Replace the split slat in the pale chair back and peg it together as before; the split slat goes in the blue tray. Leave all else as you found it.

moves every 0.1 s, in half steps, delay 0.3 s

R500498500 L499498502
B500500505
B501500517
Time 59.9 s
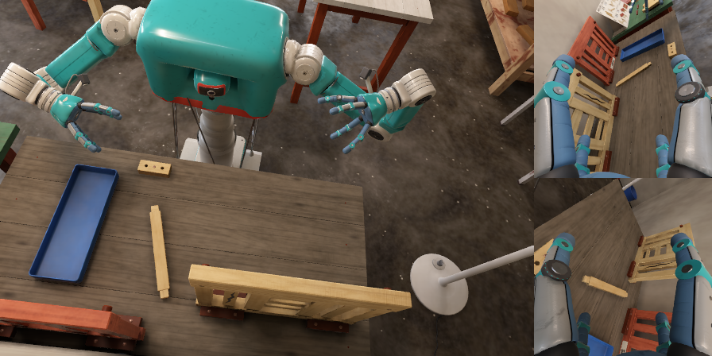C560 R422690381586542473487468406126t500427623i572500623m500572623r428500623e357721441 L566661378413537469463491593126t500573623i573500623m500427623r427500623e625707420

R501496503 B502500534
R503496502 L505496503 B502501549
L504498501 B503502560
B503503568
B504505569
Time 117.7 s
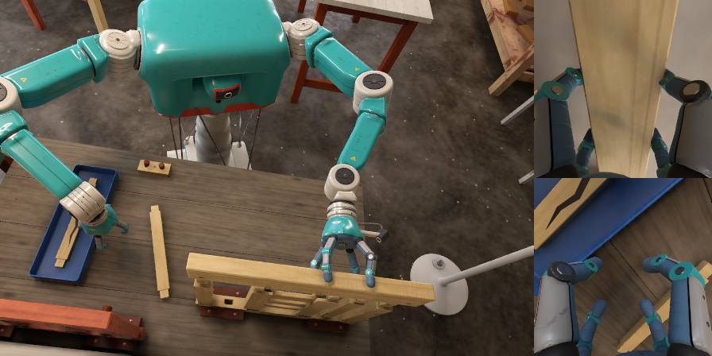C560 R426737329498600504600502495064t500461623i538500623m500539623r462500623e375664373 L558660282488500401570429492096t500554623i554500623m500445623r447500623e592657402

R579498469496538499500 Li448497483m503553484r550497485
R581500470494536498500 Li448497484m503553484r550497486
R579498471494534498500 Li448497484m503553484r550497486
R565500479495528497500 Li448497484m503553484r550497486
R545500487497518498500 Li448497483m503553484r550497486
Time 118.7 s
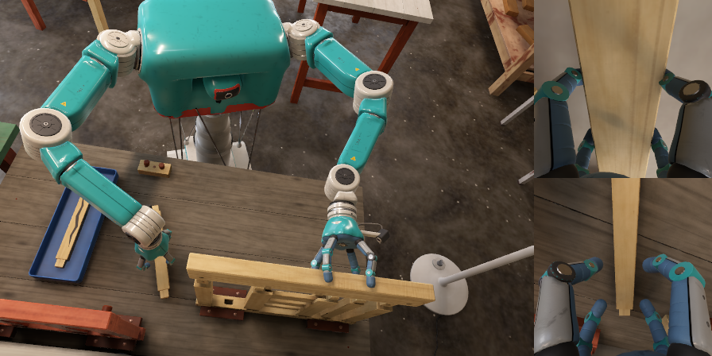C560 R457738315500600500585500448064t500462623i538500623m500539623r462500623e402668360 L558660282488500401570429492096t500554623i554500623m500445623r447500624e592657402

R501512503 Li448497483m504553484r550497486
R502526504 Li448497483m504553484r550497486
R502538504 Li448497483m504553484r550497486
R504542505e508516498 Li448497483m504553484r550497486
R502538504 Li448497483m504553484r550497486
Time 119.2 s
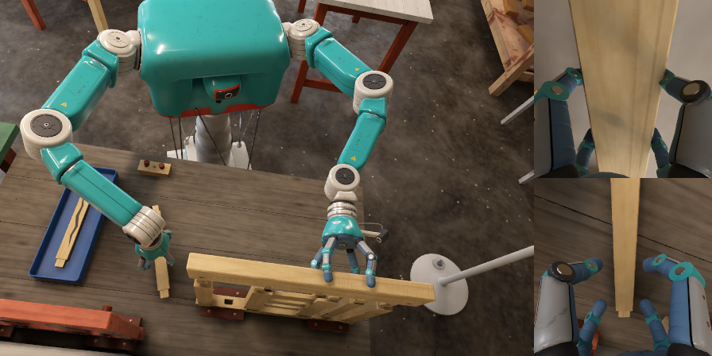C560 R457741316500600500585500448064t500462623i538500623m500539623r462500623e403670360 L558660282488500401570429492096t500554623i554500623m500445623r447500624e592657402

R501530503 Li448497483m504553484r550497486
R498522503 Li448497483m504553484r550497486
R499514502t500505500i497500501m500495500r504500501 Li448497483m504553484r550496486
R501508503i496500501 Li448497483m504553484r550496486
R501502503t500506500i495500501m500494500r504500501 Li448497483m504553484r550496486
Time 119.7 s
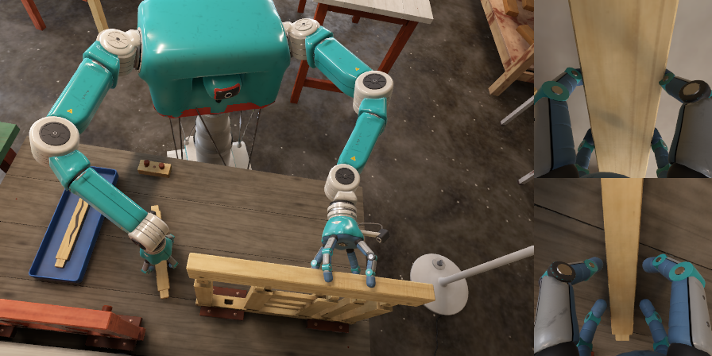C560 R458751316500600500585500448064t500462623i538500623m500539623r462500623e404674359 L558660282488500401570429492096t500554623i554500623m500445623r447500624e592657402

R499498502t500506500i495500500m500494500r505500500 Li448497483m504553484r550496486
Rt500506500i494500500m500494500r506500500 Li448497483m504553484r550496486
Rt500506500i494500500m500494500r506500500 Li448497483m504553484r550496486
Rt500501500i494500500m500499500r506500500 Li448497483m504553484r550496486
Rt500504498i495500498m500495498r505500498 Li448497483m504553484r550496486
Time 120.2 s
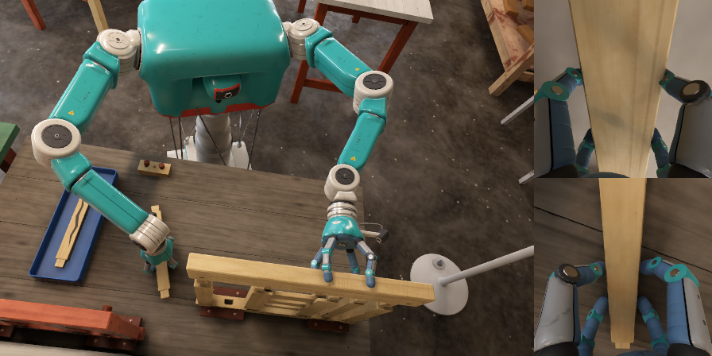C560 R458752316500600500585500448048t500470624i532500624m500532624r468500624e405675359 L558660282488500401570429492096t500554623i554500623m500445623r447500624e592657402

Rt500511496i485500495m500485495r514500495 Li448496483m504553484r550496486
R501494503t500518493i476500490m500476490r522500490 Li448496483m504553484r550496486
R502476511t500519492i474500488m500474488r525500489 Li448496483m504553484r550496486
R503456521m500475489 Li448496483m504553484r550496486
R503442528i475500489r523500490 Li448496483m504553484r550496486
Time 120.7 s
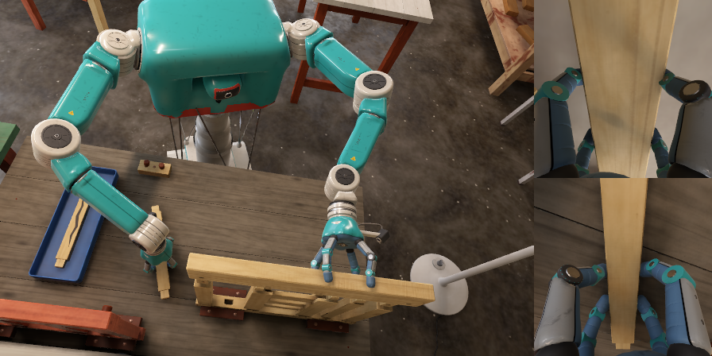C560 R458752316500600500585500448043t500472623i529500623m500529623r472500623e405675359 L558660282488500401570429492096t500554623i554500623m500445623r447500624e592657402

R502436533500498500500 Li448496483m504553484r550496486
R504444534498488506500 Li448496483m504553484r550496486
R506458531498478511500 Li448496483m504553484r550496486
R509474526498470513500 Li448496483m504553484r550496486
R508484520497466515500e521482497 Lt500466494i448496483m504553484r550496486
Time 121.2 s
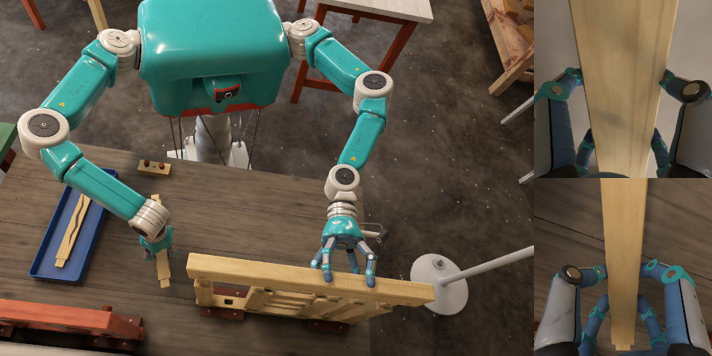C560 R458739323498600499587501451042t500473623i529500623m500528623r472500622e400667360 L558660282488500401570429492096t500554623i554500623m500445623r447500624e592657402

R507490519496466517500 Li448496483m504553484r550496486
R505490518496468517500 Li448496483m504553484r549496486
R504488515496468517500 Li448496483m504553484r549496486
R504488515496468517500 Li448496483m504553484r549496486
R506488513498468518500 Li448496483m504553483r549496486
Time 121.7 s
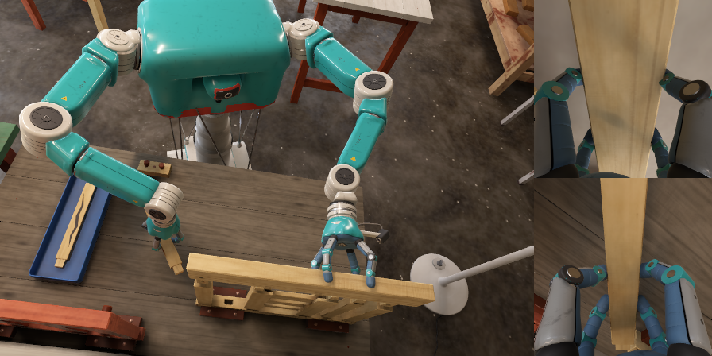C560 R460735328485599494597513478042t500473623i529500623m500528623r472500622e405663360 L558660282488500401570429492096t500554623i554500623m500445623r447500623e592657402

R504488512498466518500 Li448496483m504553483r549496486
R504486512496466517500 Li448496483m504553483r549496486
R503486509495468518500 Li448496483m504553484r549496486
R506486509497470519500 Li448496483m504553484r549496486
R507486507497470519500 Li448496483m504553483r549496486
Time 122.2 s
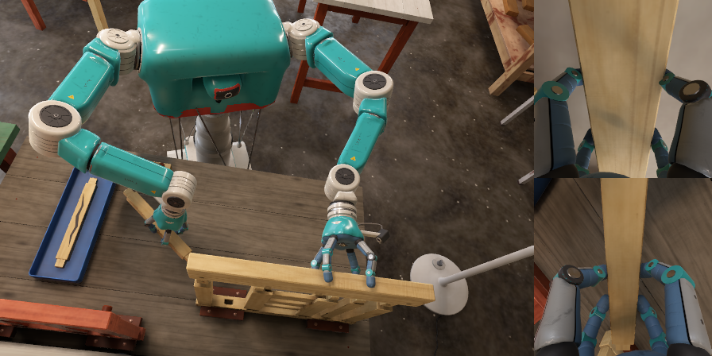C560 R461733331473595484595529508042t500473623i529500623m500528623r472500622e410660359 L558660282488500401570429492096t500554623i554500623m500446623r447500623e592657402

R506484506495468518500e521482502 Li448496483m504553483r549496486
R504484508495468518500e525480502 Li448496483m504553483r549496486
R506484506496470521500 Li448496483m504553483r549496486
R507484504496470521500 Li448496483m504553483r549496486
R509484501496470521500 Li448496483m504553483r549496486
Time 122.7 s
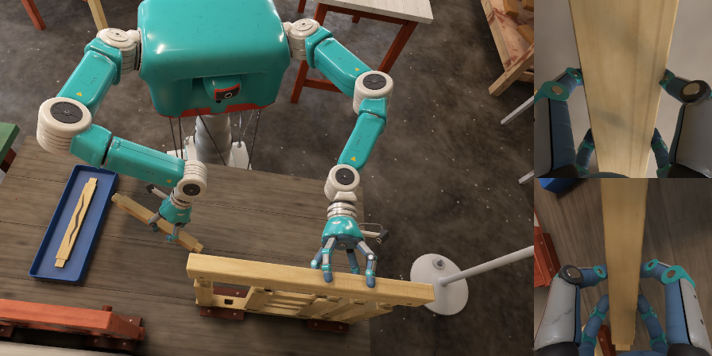C560 R462730332463588471583545533042t500473623i529500623m500528623r472500622e416656359 L558660282488500401570429492096t500554623i554500623m500446623r447500623e592657402

R509484501496470521500 Li448496483m504553483r549496486
R511484502494470523500 Li448496483m504553484r549496487
R509482501494472523500 Li448496483m505553484r549496487
R510482499494472523500 Li448496483m505553483r549496486
R513482499494472523500 Li448496483m505553483r549496486
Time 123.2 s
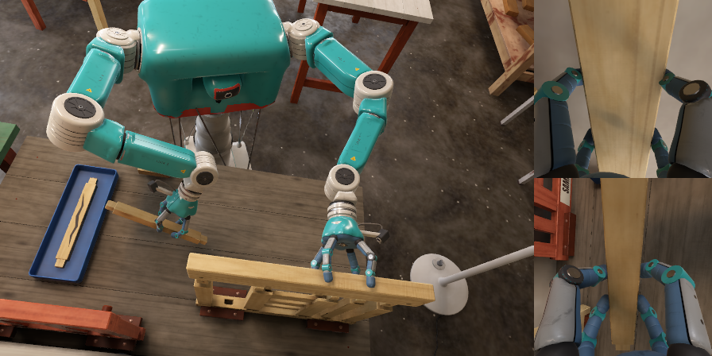C560 R464726332456578456560562551042t500473623i529500623m500528623r472500622e423653360 L558660282488500401570429492096t500554623i554500623m500446623r447500623e592657402

R516484498494472523500 Li448496484m505553484r549496487
R517484497493472524500 Li448496483m505553484r549496487
R515484496493472524500 Li448496483m505553484r549496487
R518484495493474524500 Li448496484m505553484r549496487
R521484495493474524500 Li448496484m505553484r549496487
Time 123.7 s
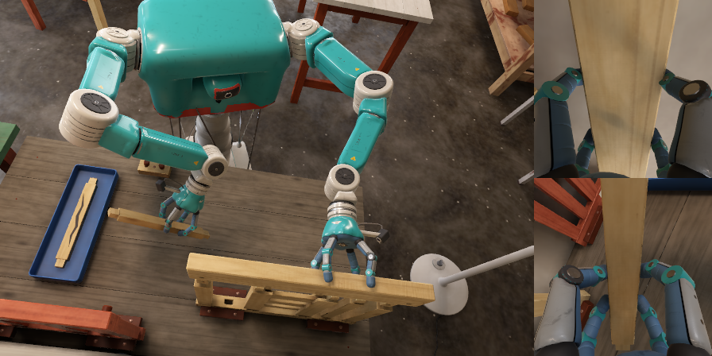C560 R468723330454566440530575560042t500473623i529500623m500528623r472500622e431650361 L558660282488500401570429492096t500554623i554500623m500446623r447500624e592657402

R525484495492474526500 Li448496483m505553484r549496487
R526486493492474526500 Li448496483m505553484r549496487
R528486490491474525500m501476490 Li448496483m505553484r549496487
R529488488491476525500 Li448496484m505553484r549496487
R534490489492476526500 Li448496483m505553484r549496487
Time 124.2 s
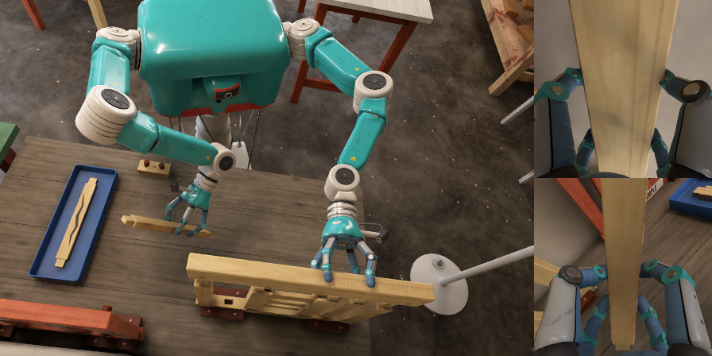C560 R474719327457551426496581558042t500473623i529500623m500528623r472500622e439649363 L558660282488500401570429492096t500554623i554500623m500446623r447500624e592657402

R538492487489476527500 Li448496483m505553484r549496487
R540492483488476525500m501476490 Li448496483m505553484r549495487
R543492478488476525500m501476490 Li448496483m505553484r549495487
R545492472487476527500m501476490 Li448496483m505553484r549495487
R549494466483478525500m501476490 Li449496483m505553484r549495487
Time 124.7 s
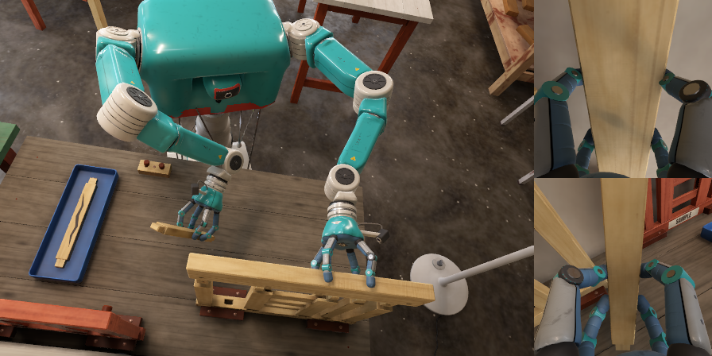C560 R484717323464534413465581546042t500473623i529500623m500528623r472500622e450650366 L558660282488500401570429492096t500554623i554500623m500446623r447500624e592657402

R556496460482478524500m501476490 Li449496483m505553484r549495487
R562496450480478523500m501476490e547534517 Li449496483m505553484r549495487
R567494439478478522500m501476490 Li449496483m505553484r549495487
R561492430480482515500m502476490e522558500 Li449496483m505553484r549495487
R546494427483486510500m502476490e494570487 Li449496483m505553484r549495487
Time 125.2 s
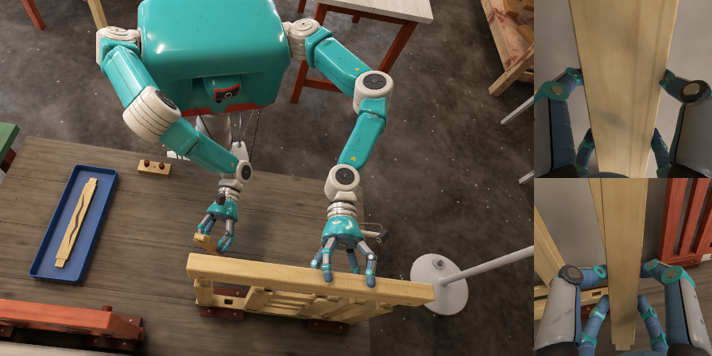C560 R498716311477513403439575525042t500473623i529500623m500528623r472500622e462656370 L558660282489500401570429492096t500554623i554500623m500446623r447500624e592657402

R521496430491492506500m502476490e488558485 Li449496483m505553484r549495487
R502494436496496502500m502476490e485542487 Li449496483m505553484r549495487
R495496446m502476490e482536488 Li449496483m505553484r549495487
R491496456m502476490 Li449496483m505553484r549495487
R494496477m502476490 Li449496483m505553484r549495487
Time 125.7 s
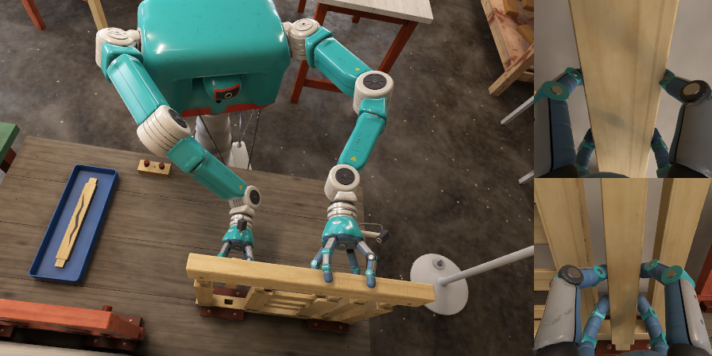C560 R508715292487500401430570509042t500473623i529500623m500528623r472500622e463671369 L558660282488500401570429492096t500554623i554500623m500446623r447500624e592657402

Rm502476490 Li449496483m505553484r549495487
Rm502476490 Li449496483m505553484r548495487
Rm502476490 Li449496483m505553484r548495487
R499498502m502476490 Li449496483m505553484r548495487
R502506501498498499500m502476490 Li449495483m505553483r548495487
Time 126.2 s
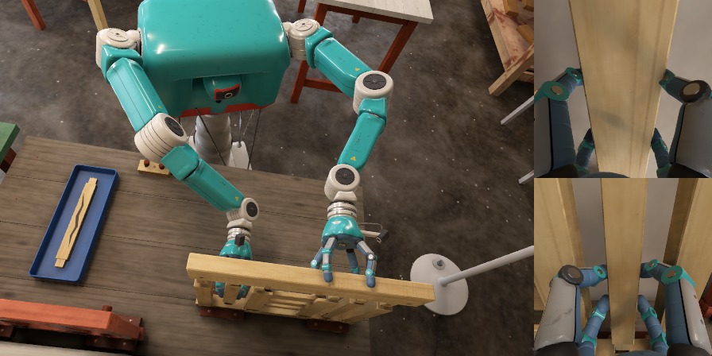C560 R507715286487500401430571509042t500473623i529500623m500528623r472500622e461674368 L558660282488500401570429492096t500554623i554500623m500446623r446500623e592657402

R502516501m502476490 Li449495483m505553483r548495487
R502522501m502476490 Li449495483m505553483r548495487
R501524503m502476490 Li449495483m505553484r548495487
R499522504m502476490 Li449495483m505553484r548495487
R499518504m502476490 Li449495484m505553484r548495488
R501508503m502476490 Lt500466495i449495484m505553484r548495488
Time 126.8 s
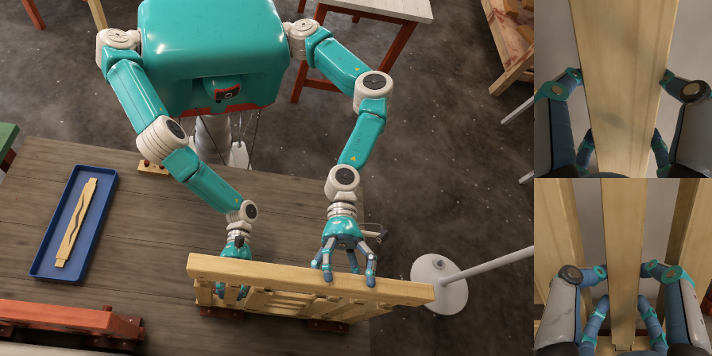C560 R507719286488500401430571508042t500473623i529500623m500528623r473500622e462679368 L558660282488500401570429492096t500554623i554500623m500446623r446500623e592657402

Rm502476490 Li449495484m505553484r548495488
R499500502m502476490 Li449495483m505553483r548495487
Rm502476490 Li449495483m505553483r548495487
Rt500513495i480500492m502482493r517500494 L499498502i449495484m505553484r548495488
Rt500505498i493500498m501493498r506500498 L499510502i449495484m505553484r548495488
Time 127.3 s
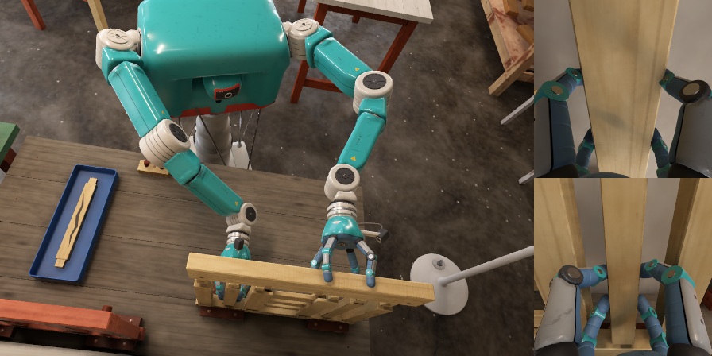C560 R507722286488499401430571508042t500473623i529500623m500528623r473500622e463681369 L558659282488500401570429492096t500554623i554500623m500446623r446500624e592657402

Rt500499500i501500500m500501500r499500500 L497526501501500503500i449495484m505553484r548495488
Rt500498500i502500500m500502500r498500500 L497536501i449495484m505553484r548495488
Rt500497500i502500500m500503500r497500500 L496536502i449495484m505553484r548495488
Rt500497500i503500500m500503500r496500500 L498532503501500503500i449495484m505553484r548495488
Rt500493500i506500500m500507500r493500500 L498526503i449495484m505553484r548495488
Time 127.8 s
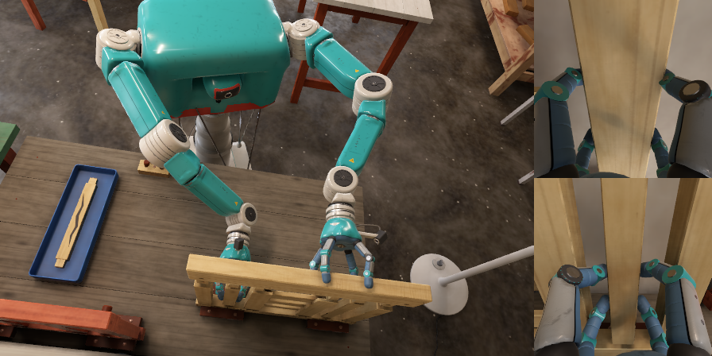C560 R507723286488499401430571508046t500471623i531500623m500530623r471500623e462682369 L558664282489500401570429492096t500554623i554500623m500446623r446500624e593661401

L498522503i449495484m505553484r548495488
Rt500496500i503500500m500503500 L498520503i449495484m505553484r548495488
Rm500501500 L498520503i449495484m505553484r548495488
L499520502i449495484m505553484r548495488
L499520502i449495484m505553484r548495488
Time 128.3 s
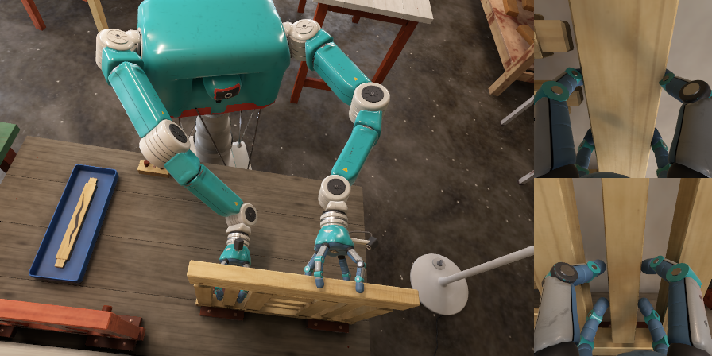C560 R507723286488500401430571508060t500463623i537500623m500537623r464500623e462682369 L558673282489501401571430491096t500554623i554500623m500446623r446500624e593668401

L499516502i449495484m506553484r548495488
L498508503i449495484m506553484r548495488
L498498503i449495484m506553484r548495488
Li449495484m506553484r548495488
Li449495484m506553484r548495488
